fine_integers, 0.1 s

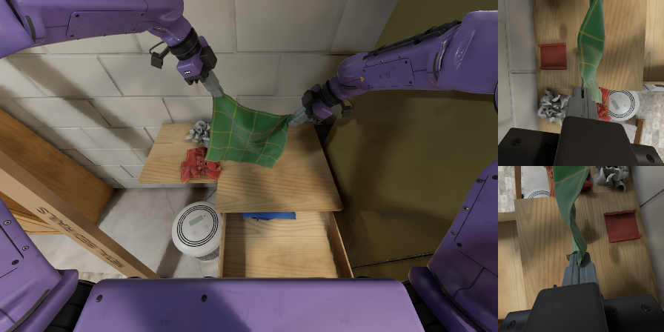R 575 -152 1159, 19 52 -83, 97 0 23, 5. L 580 92 1264, 21 -35 -91, -95 17 -28, 2. Base. Head 0 54. Camera 123 0 1529, 58 0 -81, 0 -100 0
57475,-15158,115899,-19142,-20512,-7885,483,58041,9202,126365,18841,-23573,6339,179,0,0,0,-13,9487

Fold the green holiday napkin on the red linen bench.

57905,-16666,117354,-19765,-21123,-7518,0,58139,9431,123964,19246,-21693,7446,0,-5,1,6,-13,9461
